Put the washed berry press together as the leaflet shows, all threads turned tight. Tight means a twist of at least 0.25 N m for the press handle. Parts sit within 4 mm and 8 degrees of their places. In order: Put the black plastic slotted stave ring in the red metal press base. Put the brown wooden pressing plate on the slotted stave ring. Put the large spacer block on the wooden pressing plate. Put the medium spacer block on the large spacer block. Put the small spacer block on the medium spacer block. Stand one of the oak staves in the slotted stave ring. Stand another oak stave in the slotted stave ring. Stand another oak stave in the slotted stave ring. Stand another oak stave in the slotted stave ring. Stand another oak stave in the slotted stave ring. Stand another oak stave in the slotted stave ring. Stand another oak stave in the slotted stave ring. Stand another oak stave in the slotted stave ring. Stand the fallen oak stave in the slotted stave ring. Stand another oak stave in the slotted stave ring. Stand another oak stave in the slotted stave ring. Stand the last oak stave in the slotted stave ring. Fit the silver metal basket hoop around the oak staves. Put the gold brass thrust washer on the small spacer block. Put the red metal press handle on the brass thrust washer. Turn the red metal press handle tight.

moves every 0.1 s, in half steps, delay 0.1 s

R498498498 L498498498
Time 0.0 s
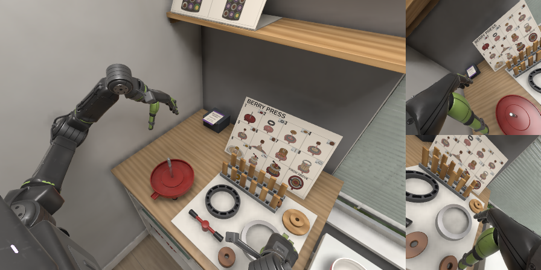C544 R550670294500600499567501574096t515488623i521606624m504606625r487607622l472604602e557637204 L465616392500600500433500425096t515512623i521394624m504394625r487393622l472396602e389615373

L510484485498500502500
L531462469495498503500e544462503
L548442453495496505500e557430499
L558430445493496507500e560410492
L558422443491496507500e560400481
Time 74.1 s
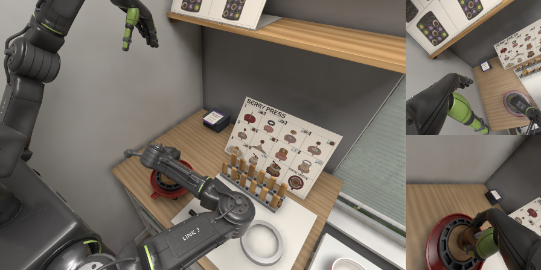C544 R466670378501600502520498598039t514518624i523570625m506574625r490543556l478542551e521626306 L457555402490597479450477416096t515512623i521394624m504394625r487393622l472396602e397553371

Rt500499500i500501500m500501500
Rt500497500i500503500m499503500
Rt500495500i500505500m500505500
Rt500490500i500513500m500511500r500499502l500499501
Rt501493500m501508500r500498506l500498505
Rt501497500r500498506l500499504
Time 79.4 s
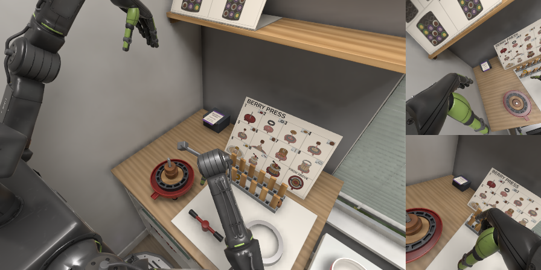C544 R512652358479597511551501586072t515487623i515605624m506543574r490541566l479539559e527644271 L457555402490597479450477416096t515512623i521394624m504394625r487393622l472396602e397553371

R605520462504522515500
R603522464505522517500
R603524464505520519500
R601528466505522519500
R599534467507524519500
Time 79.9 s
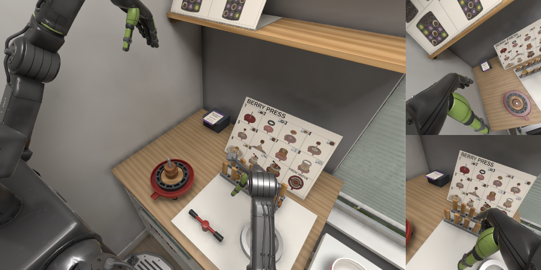C544 R537657349467593519564507576072t515487623i515605624m506543574r490541566l479539559e526644253 L457555402490597479450477416096t515512623i521394624m504394625r487393622l472396602e397553371

R592538470507524517500
R581542473507522517500
R564548478507522517500
R547552483508520515500
R526552490504514511500
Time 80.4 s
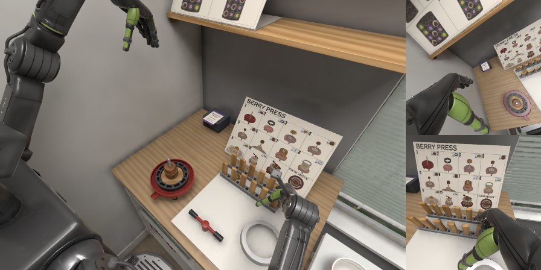C544 R562670342456583535578516561072t515487623i515605624m506543574r490541566l479539559e525646248 L457555402490597479450477416096t515512623i521394624m504394625r487393622l472396602e397553372

R509548495503508505500
R500530500502504500500
R496512499
hold
hold
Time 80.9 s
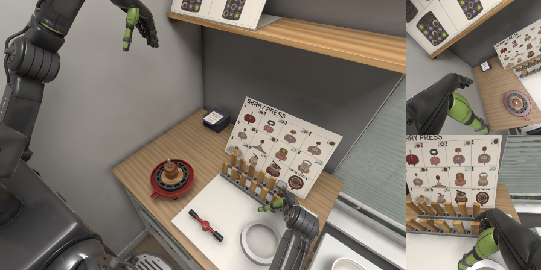C544 R565679341455580539580518557072t515487623i515605624m506543574r490541566l479539559e522650248 L457555402490597479450477416096t515512623i521394624m504394625r487393622l472396602e397553372

hold
hold
R496496499
R496494501
hold
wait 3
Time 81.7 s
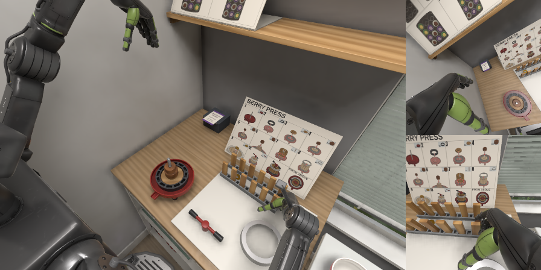C544 R565678342455580539580517557072t515487623i515605624m506543574r490541566l479539559e522650248 L457555402489597479450477416096t515512623i521394624m504394625r487393622l472396602e397553371

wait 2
R496514497
R495530495
R495536495
R499532496
R498526498
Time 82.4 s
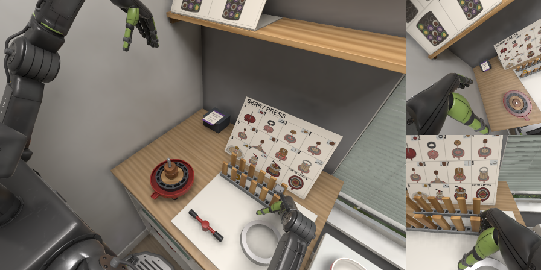C544 R564685341455580539580518557072t515487623i515605624m506543574r490541566l479539559e521652247 L457555402490597479450477416096t515512623i521394624m504394625r487393622l472396602e397553371

R498518498498500498500
R506510491494498497500
R513502482493494495500
R520494477489492492500
R525494474487490490500i500501500
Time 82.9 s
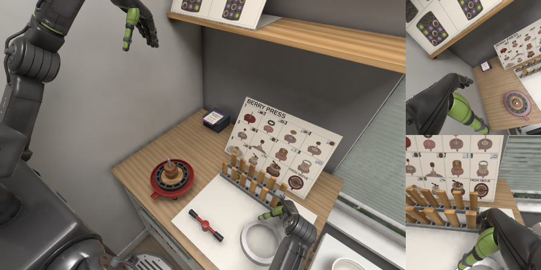C544 R567689338456583534579518558072t515487623i515605624m506543574r490541566l479539559e521652247 L457555402490597479450477416096t515512623i521394624m504394625r487393622l472396602e397553371

R525496472487490490500
R523496471489492490500
R520496475489492490500
R518494479489492492500
R510486487495496495500
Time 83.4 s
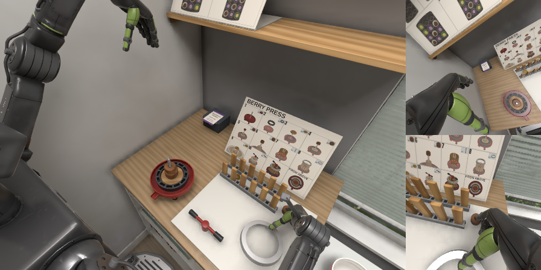C544 R573689331461589523576517563072t515487623i516605624m506543574r490541566l479539559e523648248 L457555402489597479450477416096t515512623i521394624m504394625r487393622l472396602e397553372

R503476494
R498462498
R496454499
R496468499
hold
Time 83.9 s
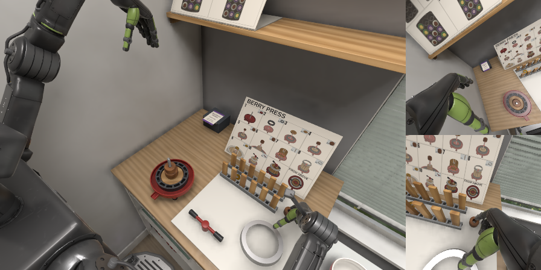C544 R575682329462591520575517564072t515487623i516605624m506543574r490541566l479539559e525645248 L457555402489597479450477416096t515512623i521394624m504394625r487393622l472396602e397553372

R498496500
hold
hold
Ri501501500m500500504
Ri504501500m499502520
Ri506501500m499522541
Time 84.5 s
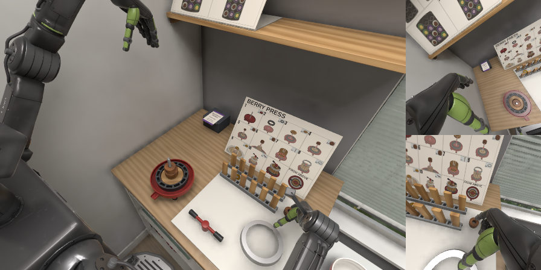C544 R575681329462590520575517564072t515487623i516605624m506543575r490541566l479539559e525645248 L457555402489597479450477416096t515512623i521394624m504394625r487393622l472396602e397553372

Ri506500500m500555543
Ri504500500m501552527
Rm501534508
Rm501517500
hold
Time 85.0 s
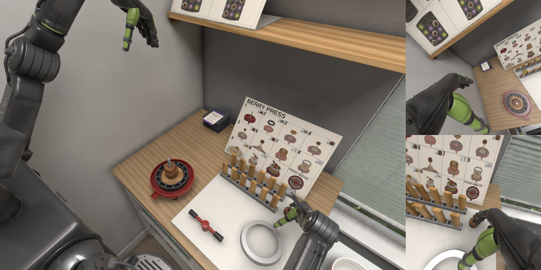C544 R575681329462590520575517564096t515487623i523606624m506598626r490541566l479539559e525645248 L457555402489597479450477416096t515512623i521394624m504394625r487393622l472396602e397553372

R500496502498500498500t500506501i500492501m500494499
R515488521498504488500t500512502i500484502m500489500
R530480539500506478500t500515501i500486501m500488500
R535474548500508474500t500513500i500488500m500488500
R531474544498510473500t500510500i500490500m500488500
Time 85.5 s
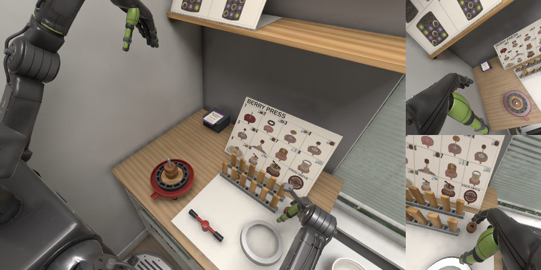C544 R579679334470593520578512562079t515499625i523591626m506594625r490541566l479539559e526645252 L457555402489597479450477416096t515512623i521394624m504394625r487393622l472396602e397553372

R518494527497508479500t500502500i500499500m500499500
R505514509500504488500t500508500i500497500m500497500r500500499l500500499
R498514500501502494500t500504500m500496500r500499500l501500500
R496504499
Rt500503500i500498500
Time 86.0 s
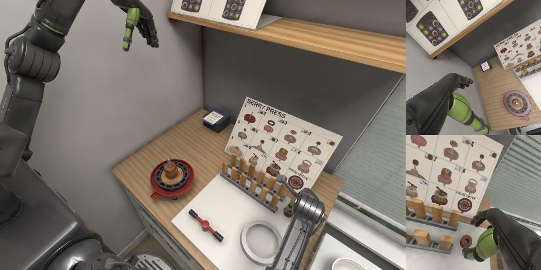C544 R585679340486597520582500557057t515511625i523583626m506584625r490540565l479539559e526646256 L457555402489597479450477416096t515512623i521394624m504394625r487393622l472396602e397553372

Rt500511499i500495499m500496499r500501498l500501498
R498496500t500502500i500499500m500498500r500501500l500501500
Rt500497500i500501500m500501500r500500501l500500501
hold
hold
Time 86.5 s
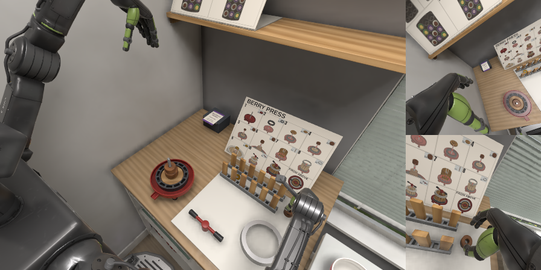C544 R585679340486597520582500557048t515517624i523580625m506580625r490541565l479540559e526646256 L457555402490597479450477416096t515512623i521394624m504394625r487393622l472396602e397553372

hold
hold
R496520497
R496542497
R496552499
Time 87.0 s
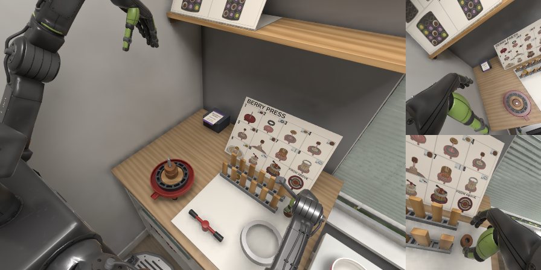C544 R585683340486597520582500557054t515513624i523581625m506582625r490540566l479539560e526646256 L457555402490597479450477416096t515512623i521394624m504394625r487393622l472396602e397553372

R498548500
R496540499
R496530497
R496514499
hold
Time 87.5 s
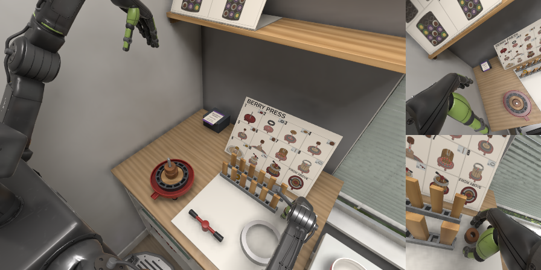C544 R585694340486597520582500557054t515513624i523581625m506582625r490540566l479539560e523651256 L457555402489597479450477416096t515512623i521394624m504394625r487393622l472396602e397553371

hold
Rt500505500i500495500m500495500
hold
Rt500505500i500495500m500495500
Rt500504500i500495500m500495500
Rt500504500i500495500m500495500
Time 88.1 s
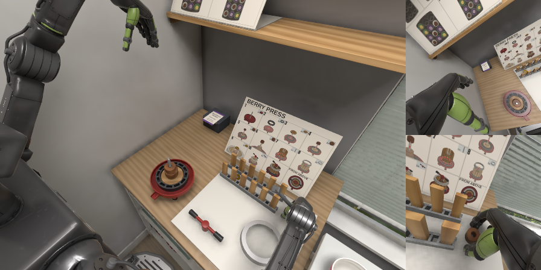C544 R585694340486597520582500557044t515517624i523576625m506577625r490540566l479539560e523651257 L457555402490597479450477416096t515512623i521394624m504394625r487393622l472396602e397553372

Rt500504500i500495500m500495500
Rt500504500i500495500m500495500
Rt500504500i500495500m500495500
Rt500505500i500495500m500498500
Rt499500500i500495500m500501500
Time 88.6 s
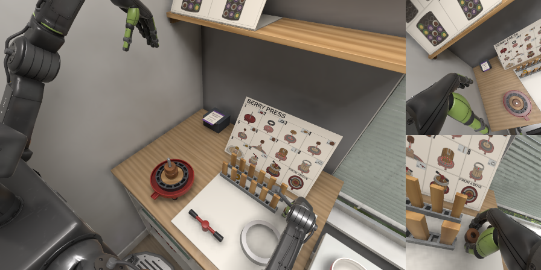C544 R585694340486597520582500557032t515522625i523568625m506570626r490540566l479539560e523651257 L457555402489597479450477416096t515512623i521394624m504394625r487393622l472396602e397553372

Rt500504499i500498499m500498499
Rt501511498i500496499m500494498r500500498l500500498
Rt502515497i499496499m500493498r500500497
Rt501513497i499495499l501500497
Rt501513497i499494498m500492498r500500497
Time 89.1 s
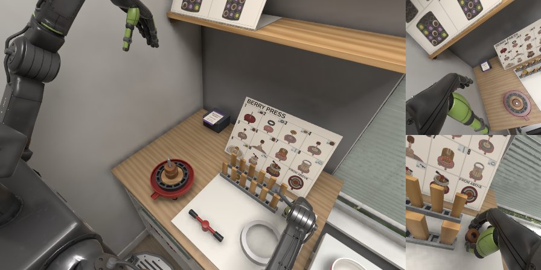C544 R585694340486597520582500557029t515524624i524566625m506569625r490540564l479539558e523651257 L457555402489597479450477416096t515512623i521394624m504394625r487393622l472396602e397553371

Rr500500497l501501497
Rr500500497
hold
Rr499500497l500500498
R498492500
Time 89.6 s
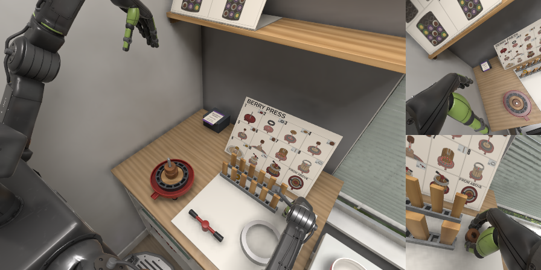C544 R585694340486597520582500557028t516524624i524565625m506569625r491540560l480540554e523651257 L457555402489597479450477416096t515512623i521394624m504394625r487393622l472396602e397553371

R498462500
R496426499498500500500r500501498l500501498
R492402499495498503500t501514497i499494499
R486392498495496507500t501515496m500491497l500501499
R476390500492492509500t501517496i499492498m500490497r500502499l500501499
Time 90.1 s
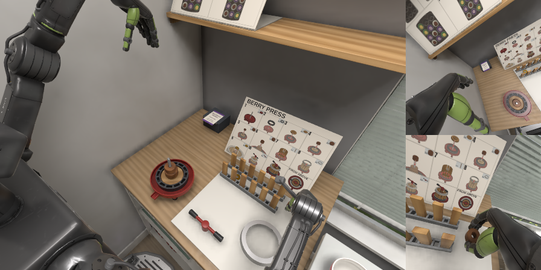C544 R584679340484597518582503558028t516524624i524565625m506569626r490541557l479541551e526647256 L457555402489597479450477416096t515512623i521394624m504394625r487393622l472396602e397553372

R464394500490490513500
R445406503488490514500
R428414507488490514500e515464523
R415426511490492513500r499501500
R406438515490492511500
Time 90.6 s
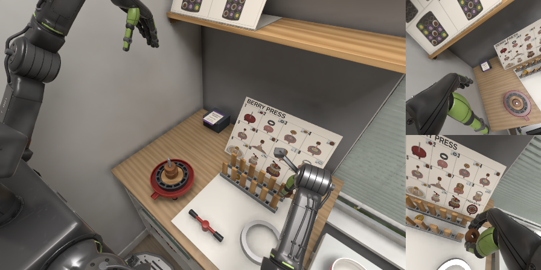C544 R570653340472596507576517563028t516524624i524565625m507569626r490542556l478542551e530636261 L457555402489597479450477416096t515512623i521394624m504394625r487393622l472396602e397553371

R399450520492494509500
R397460524495494507500
R394468527495496505500
R392474531e504482523
R392478531499498504500e508470515
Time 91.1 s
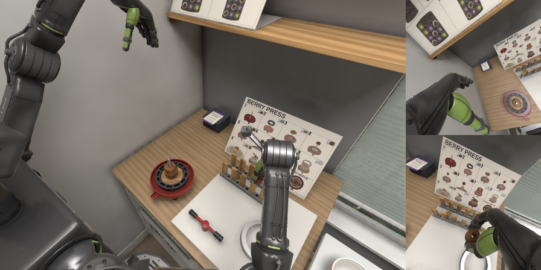C544 R546643345467594501571525565028t516524624i524565625m507569626r489543556l478542551e531634267 L457555402489597479450477416096t515512623i521394624m504394625r487393622l472396602e397553371

R392482531e507468519
R391488535502500500500e503476533
R391490537502502498500e501474541
R390494539502502498500e495482554
R392494539505504497500e492482560
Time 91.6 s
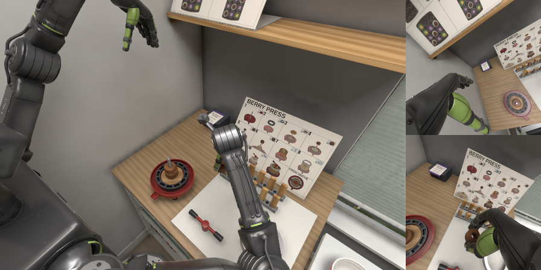C544 R515639355467594501572524565028t516524624i524565625m507569626r489543556l478542551e532627274 L457555402489597479450477416096t515512623i521394624m504394625r487393622l472396602e398553371

R394498542507504495500e493472558
R394500540507504495500e487466565
R396504540507506493500e480464574
R398506542509506491500e473460579
R404510541509506491500e469460576
